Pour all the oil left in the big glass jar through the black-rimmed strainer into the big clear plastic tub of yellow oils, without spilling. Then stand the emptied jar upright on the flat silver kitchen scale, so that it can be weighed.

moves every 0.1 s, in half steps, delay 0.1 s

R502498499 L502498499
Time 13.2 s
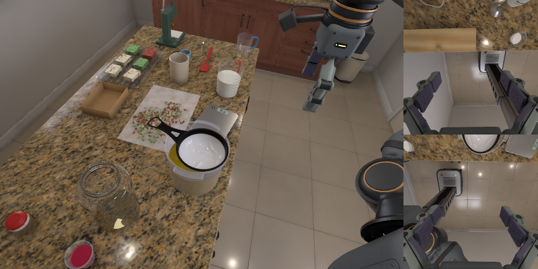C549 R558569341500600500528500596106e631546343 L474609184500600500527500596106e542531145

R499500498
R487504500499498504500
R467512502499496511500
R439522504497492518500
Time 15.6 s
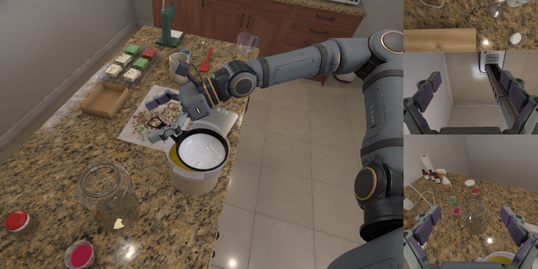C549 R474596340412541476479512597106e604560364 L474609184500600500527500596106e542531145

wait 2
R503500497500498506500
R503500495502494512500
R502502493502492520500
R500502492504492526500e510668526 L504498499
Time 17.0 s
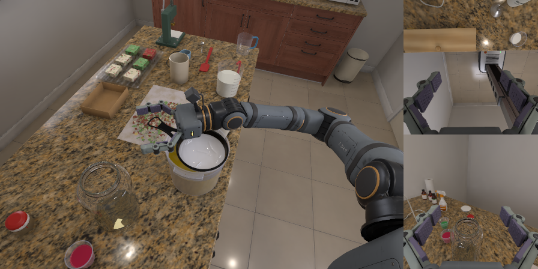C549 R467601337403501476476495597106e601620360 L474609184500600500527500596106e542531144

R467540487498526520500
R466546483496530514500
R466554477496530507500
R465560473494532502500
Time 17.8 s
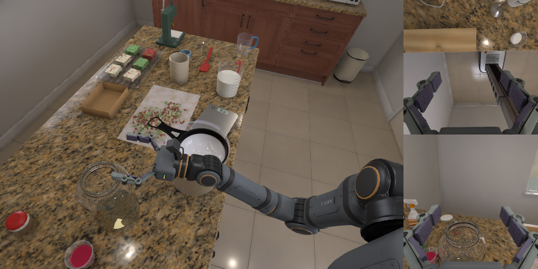C549 R454619330401488511512497599106e583659307 L474609184500600500527500596106e542530145

R492526480
R498512492497504497500
hold
hold
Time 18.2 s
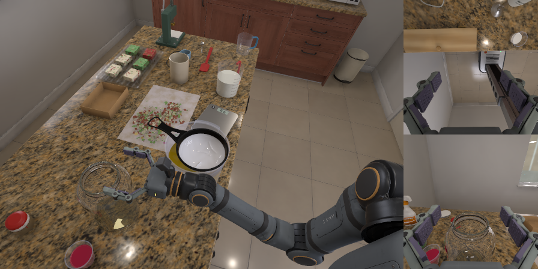C549 R452625325402492519519499598106e580660291 L474609184500600500527500596106e542531144

hold
hold
hold
R504496501
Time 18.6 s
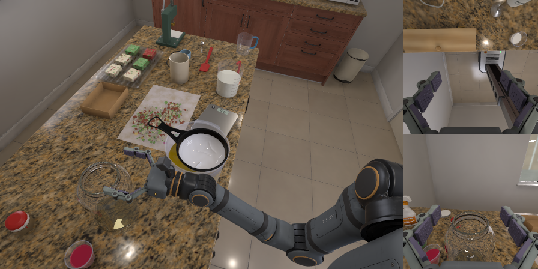C549 R452625325402493519519500598106e580660291 L474609184500600500527500596106e542531144

hold
R507496502
hold
hold
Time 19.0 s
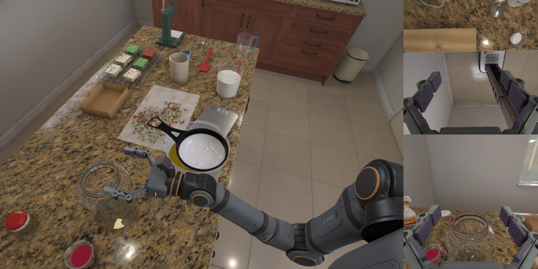C549 R452625325402493519519500598106e580660291 L474609184500600500527500596106e542531144

R502498501
hold
R502502501e495506504 L504502501e499504504
R502512501e497518503 L504512501e499516504
R502530501e497534503 L504530501e499532504
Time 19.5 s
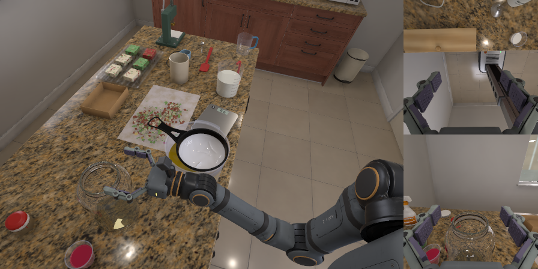C549 R452625325402493519519500598106e580660291 L474609184500600500527500596106e542531144

R502546501e499546502 L502546501e496544501
R502556501e501550502 L502556501e494552500
R502556501e501550502 L502556501e494552500
R502546501e498550501 L502546499e499548502
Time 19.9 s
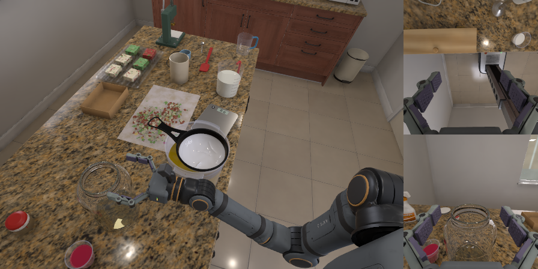C549 R452633325402493519519500598106e580667292 L474616184500600500527500596106e542538144

R504530501e494542502 L504530501e502536508
L504512501
hold
hold
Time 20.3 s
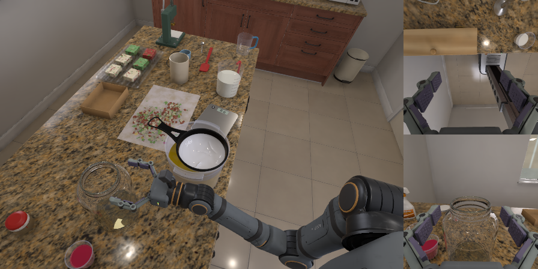C549 R452639325402493519519500598106e580674292 L474623184500600500527500596106e542545144

hold
hold
R490508503
R476516505
R461522510
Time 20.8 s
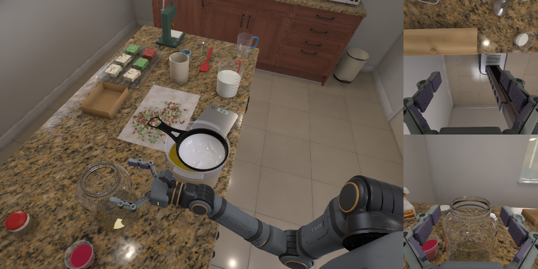C549 R452640325402493519519500598106e579674292 L474623184500600500527500596106e542545145

R452524513
R449520511
R453512510
R461504508
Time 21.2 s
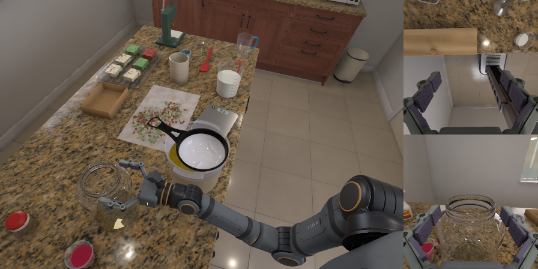C549 R443644327402493519519500598106e573673294 L474623184500600500527500596106e542545145

R467500508
R471498507
R471498509
R473498508
